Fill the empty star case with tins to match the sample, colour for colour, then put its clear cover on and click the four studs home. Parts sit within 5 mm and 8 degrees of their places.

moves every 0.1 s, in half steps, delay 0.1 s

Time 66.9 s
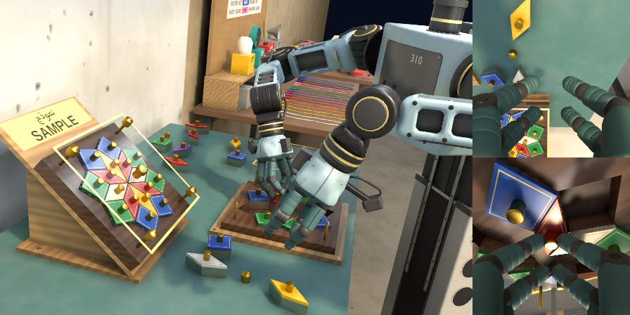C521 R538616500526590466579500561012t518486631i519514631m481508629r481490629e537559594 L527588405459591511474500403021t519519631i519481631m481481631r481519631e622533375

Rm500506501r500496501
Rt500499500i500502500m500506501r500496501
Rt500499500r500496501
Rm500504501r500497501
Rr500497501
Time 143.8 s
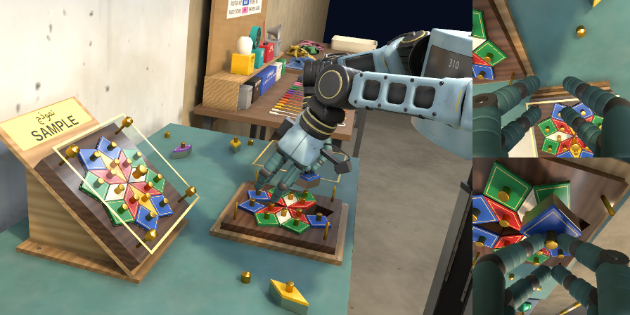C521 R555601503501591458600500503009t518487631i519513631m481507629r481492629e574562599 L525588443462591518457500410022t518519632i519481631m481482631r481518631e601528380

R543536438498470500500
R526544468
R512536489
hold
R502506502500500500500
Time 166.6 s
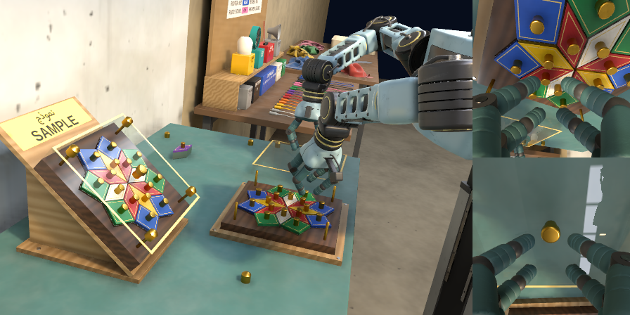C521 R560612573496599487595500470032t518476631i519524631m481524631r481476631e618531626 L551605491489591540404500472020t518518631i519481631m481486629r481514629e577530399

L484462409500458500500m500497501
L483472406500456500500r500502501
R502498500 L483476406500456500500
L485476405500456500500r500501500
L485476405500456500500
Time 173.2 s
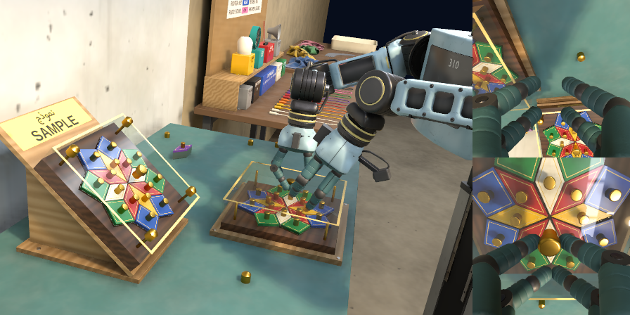C521 R541606488496599487596500473016t519482631i519515631m481507628r481494627e561563569 L541588439462591518457500410020t518518631i519482631m481482631r481518631e614530374

hold
hold
hold
R501496504
hold
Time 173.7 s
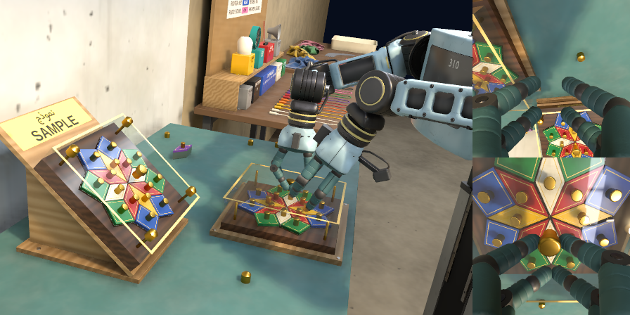C521 R541606488496599486596500473016t519482631i519515631m481507628r481494627e561563569 L541588439462591518457500410020t518518631i519482631m481482631r481518631e615530374

hold
R503496504
hold
hold
hold
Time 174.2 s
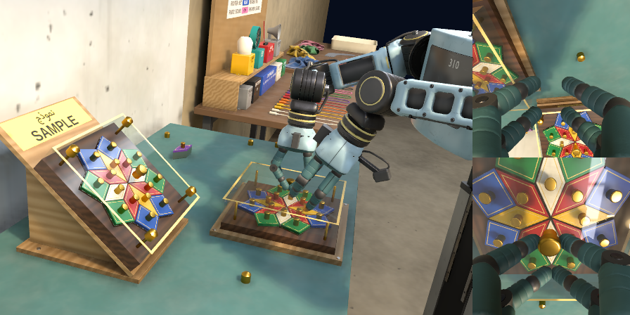C521 R541606488496599487596500473016t519482631i519515631m481507628r481494627e561563569 L541588439462591518457500410020t518518631i519482631m481482631r481518631e614530374

R505498503500498500500
hold
R505500503500496500500
R502502502
R502504502
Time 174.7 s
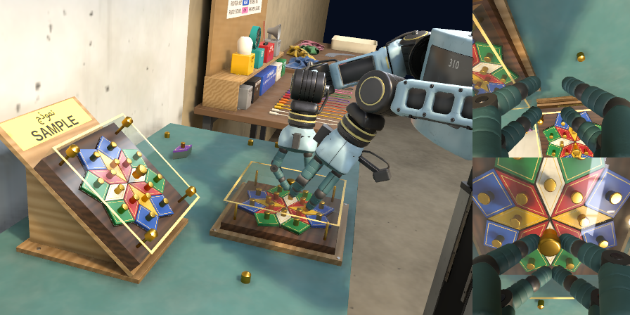C521 R541606489496599486597500475016t519482631i519515631m481507628r481494627e561563570 L541588439462591518457500410020t518518631i519482631m481482631r481518631e614530374

R502504502
R502504502
R502504502
R502506502
R503506504
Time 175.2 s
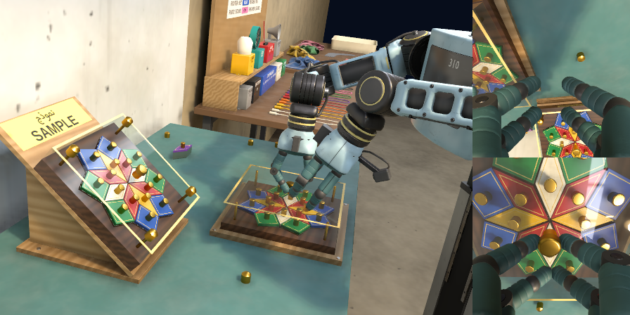C521 R541608488496599486597500475016t519482631i519515631m481507628r481494627e561564570 L541588439462591518457500410020t518518631i519482631m481482631r481518631e614530374

hold
hold
hold
R502496502
hold
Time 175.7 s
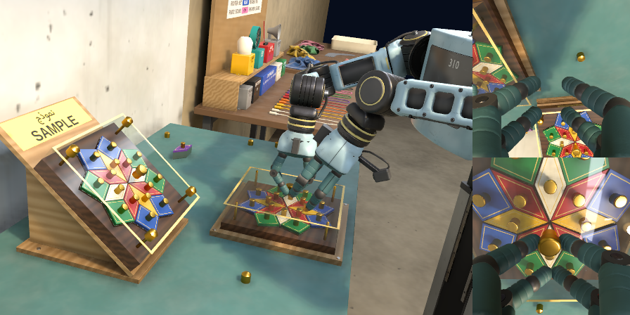C521 R541609489496599486597500475016t519482631i519515631m481507628r481494627e561564570 L541588439462591518457500410020t518518631i519482631m481482631r481518631e614530374

hold
R502502502
R502506502
R502510502
R502510502t500506499i500490497m500498500r500502500
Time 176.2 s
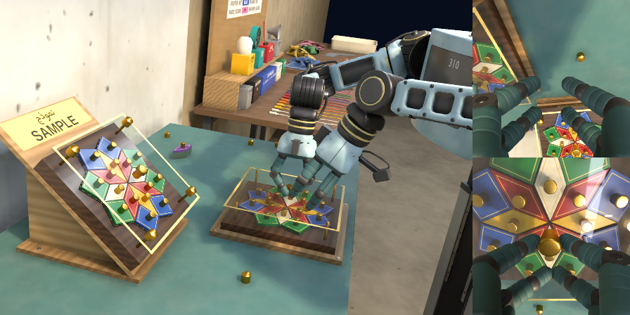C521 R541610488496599486597500475016t519482631i519515631m481507628r481494627e562564570 L541588439462591518457500410020t518518631i519482631m481482631r481518631e614530374

Rt500502500i500497499m500499500r500501500
Rt500499500i500501500m500501500r500499500
Rt500497500i500503500m500503500r500497500
Rt500495500i500505500m500505500r500495500
Rt500494500i500508500m500511502r500489502
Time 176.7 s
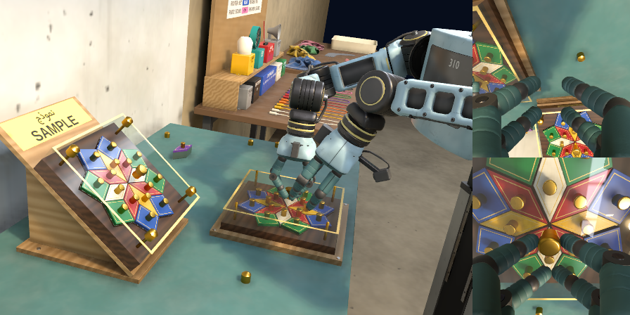C521 R541611488496599486597500475021t519480631i519517631m481509628r481492628e562565570 L541588439462591518457500410020t518518631i519482631m481482631r481518631e614530374

Rt500497500i500506500m500511502r500488503
Rm500510502r500489503
Rt500501500
Rm500504501r500496501
hold
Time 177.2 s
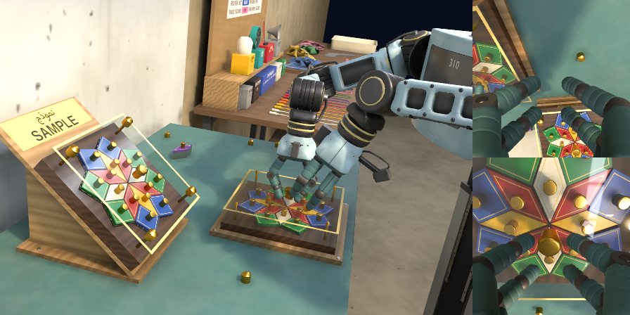C521 R541611488496599487597500475031t519476631i519523631m481520630r481480631e562565570 L541588439462591518457500410020t518518631i519482631m481482631r481518631e614530374

hold
R502472508500502500500t500503499i500496499m500497499r500504499
R500450518t500506498i500491497m500491497r500509497
R494440552496506501500t500502499i500497499m500497499r500503499
R489452588494508501500t500504499i500493498m500494499r500506498
R485472617492512502500t500498501i500503501m500504501r500496501
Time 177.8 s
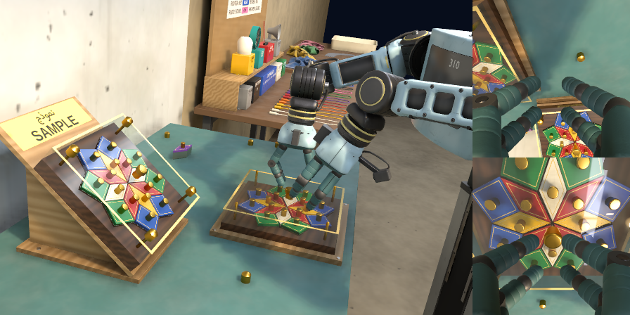C521 R540604493496599486596500473021t519481630i519518630m481517629r481483630e561563572 L541588439462591518457500410020t518518631i519482631m481482631r481518631e614530374

R482486634492512502500m500504501
R483496640492514502500m500505502r500495502
R481498640492514502500
R483498640492514502500i500501501
R481498640495514503500
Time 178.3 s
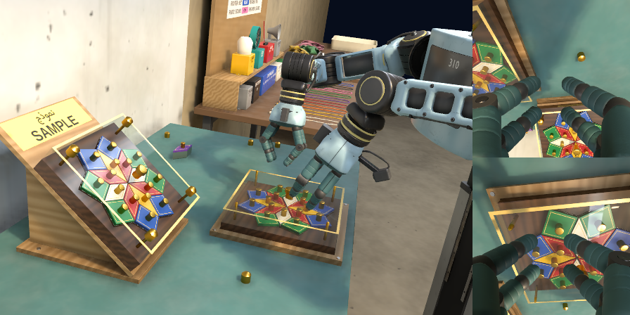C521 R536601520492598480593500465025t519479631i519520631m481521631r481479631e571560597 L541588439462591518457500410020t518518631i519482631m481482631r481518631e615530374

R481498640495514503500
R483500640495514503500
R483498640493514504500
R483498640493514504500
R483498638493514504500
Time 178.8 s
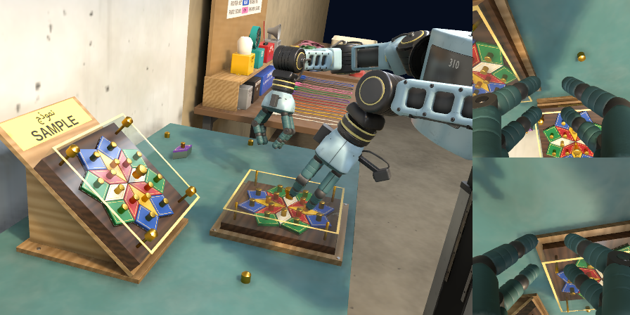C521 R533601545488596476590500456026t519479631i519521631m481522631r481479631e590552616 L541588439462591518457500410020t518518631i519482631m481482631r481518631e614530374

R483498638493514506500
R483498638493514506500
R483496638493514506500
R483496638493514506500
R483498638495514505500
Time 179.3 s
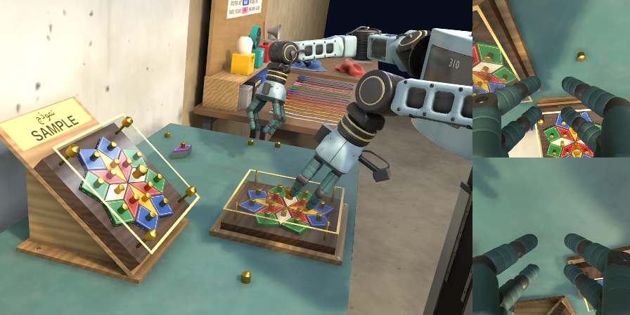C521 R528601577482594471585500447026t519479631i519521631m481521631r481479631e606541624 L541588439462591518457500410020t518518631i519482631m481482631r481518631e614530374

R483498638495514505500
R483500638495514505500
R485502636493514506500
R485508629495514505500
R489528606497510505500
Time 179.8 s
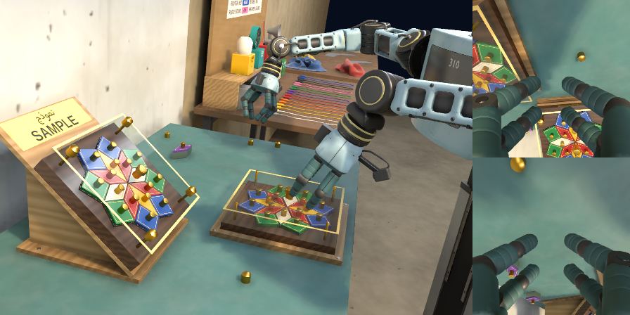C521 R524601606476592468579499439026t519479631i519521631m481521631r481479631e612535626 L541588439462591518457500410020t518518631i519482631m481482631r481518631e614530374

R493552575499508504500
R498568541
R499574516
R503570504
R502560498
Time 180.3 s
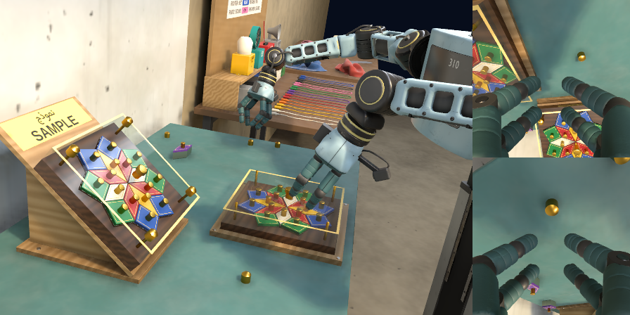C521 R522612618473591467576500436026t519479631i519521631m481521631r481479631e610539625 L541588439462591518457500410020t518518631i519482631m481482631r481518631e614530374

R504542497
hold
hold
hold
hold
hold
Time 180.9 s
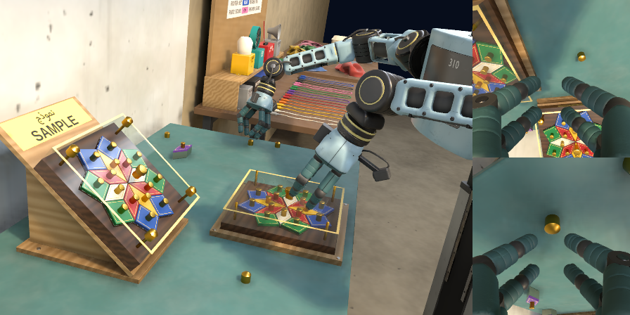C521 R522619618473591468576500435026t519479631i519521631m481522631r481479631e608542625 L541588439462591518457500410020t518518631i519482631m481482631r481518631e614530374

hold
R501498496
hold
R501498496
hold
R502498498
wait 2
R502508500
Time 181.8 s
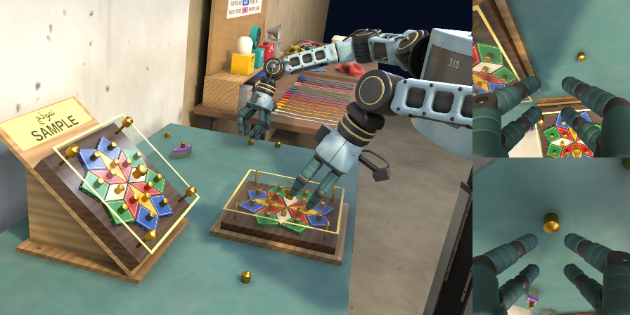C521 R522619618473591468576500435026t519479631i519521631m481522631r481479631e608542625 L541588439462591518457500410020t518518631i519482631m481482631r481518631e614530374

R504520499
R504528499
R504530499
R502520500
hold
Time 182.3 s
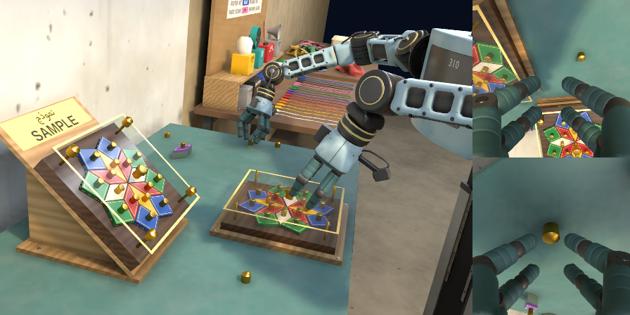C521 R522624618473591468576500436026t519479631i519521631m481522631r481479631e607543625 L541588439462591518457500410020t518518631i519482631m481482631r481518631e614530374

hold
Rt500504500i500494500m500494500r500506500
hold
Rt500504500m500494500
Rt500504501i500496500m500495500r500504500
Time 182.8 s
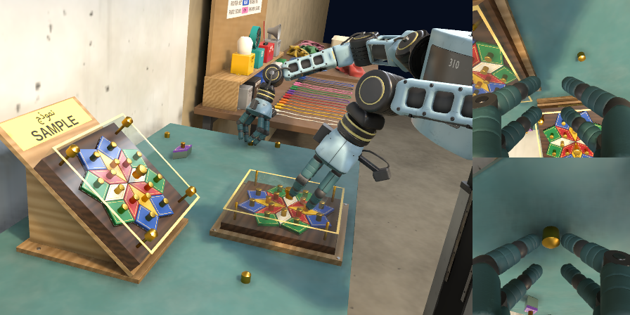C521 R522625618473591468576500435018t519482631i519517631m481517631r481483631e607544624 L541588439462591518457500410020t518518631i519482631m481482631r481518631e614530374

Rt500502500i500496499m500496499r500504499
Rt500505498i500491497m500492497r500508497
R502494498m500493497r500508497
R502474498t500506497i500490496m500492497r500508497
R501448496t500506499
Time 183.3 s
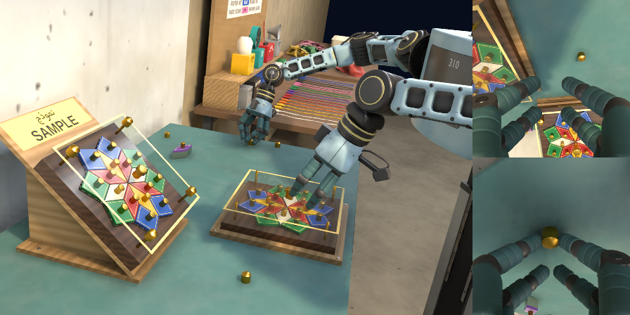C521 R522624618473591468576500435014t519484631i519514631m481509629r481491629e607544624 L541588439462591518457500410020t518518631i519482631m481482631r481518631e614530374

R502424479
R503414456i500491497
R502430420
R503452393
R501470373t500505498i500492497m500499500r500501500
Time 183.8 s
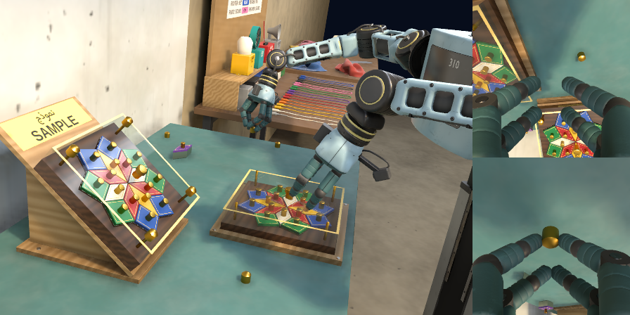C521 R522611610472591469576501435013t519485631i519514631m481507628r481493628e611538626 L541588439462591518457500410020t518518631i519482631m481482631r481518631e614530374

R500480367t500504498m500500501r500500501
R501484365i500493498m500501500r500499500
R501484365i500494498m500501500r500499500
R503482365i500492497m500499499r500501499
R501482365498500500500t500505498i500491497m500498499r500502499e456532486
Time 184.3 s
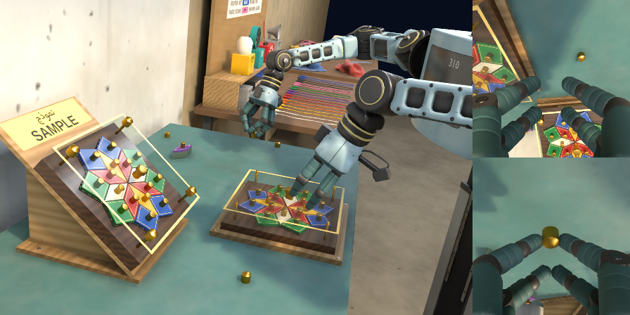C521 R522607585473591469576501435014t519484631i519514631m481508629r481492629e609540625 L541588439462591518457500410020t518518631i519482631m481482631r481518631e614530374

R501482363r500503499e449536482
R501484365m500498499e440538475
R501486365i500491497
R501486365
R501490365
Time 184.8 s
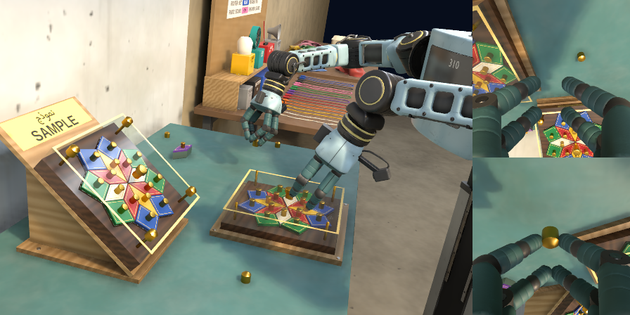C521 R522604555473591468576500435013t519485631i519514631m481507629r481493628e598547621 L541588439462591518457500410020t518518631i519482631m481482631r481518631e614530374

R501494365
R502498367
R502500371
R503508395
R503518424
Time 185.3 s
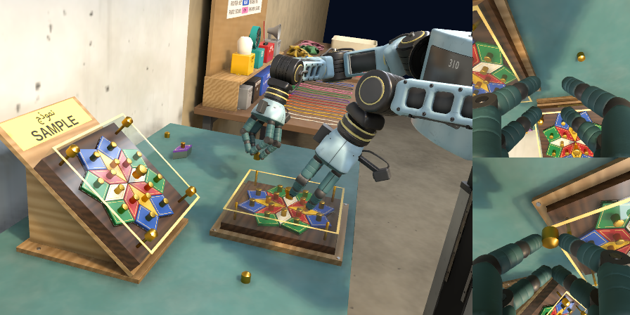C521 R522603530473591468576500435013t519485631i519514631m481507629r481493629e582558609 L541588439462591518457500410020t518518631i519482631m481482631r481518631e614530374

R502518461
R503510483
hold
hold
hold
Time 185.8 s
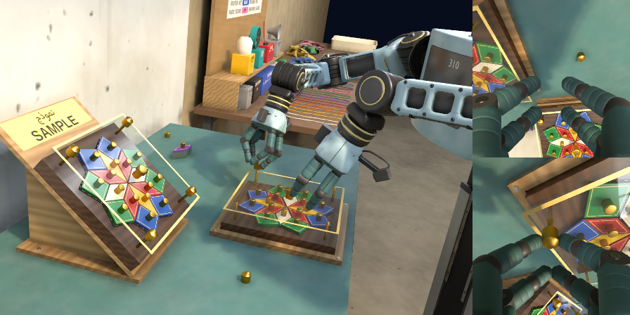C521 R522606520473591468576500435013t519485631i519514631m481507629r481493629e577562602 L541588439462591518457500410020t518518631i519482631m481482631r481518631e614530374

hold
hold
R503500504
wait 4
R502500502
R502502502
R502504502
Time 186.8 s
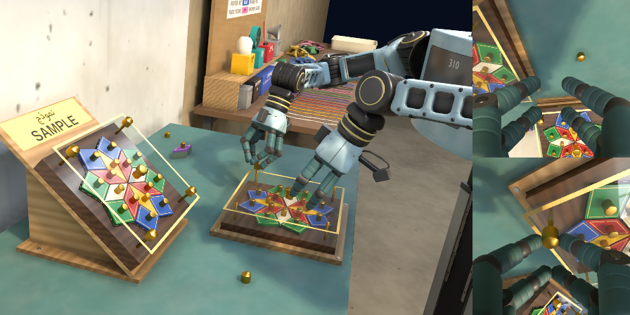C521 R522606520473591468576500435013t519485631i519514631m481507629r481493629e577562603 L541588439462591518457500410020t518518631i519482631m481482631r481518631e614530374

R502506500
R502508500
R502510500
R502512502
R502514502
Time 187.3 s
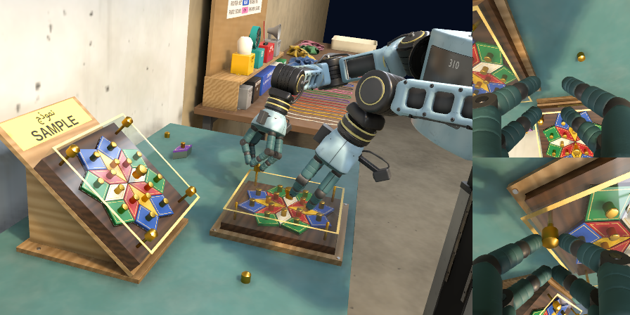C521 R522607520473591468576500435013t519485631i519514631m481507629r481493629e578562603 L541588439462591518457500410020t518518631i519482631m481482631r481518631e614530374

hold
hold
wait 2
Rt500513495i500479490m500487494r500512494
Rt500523489i500465479m500474483r500526483
Rt500531482i500456466m500465471r500535471
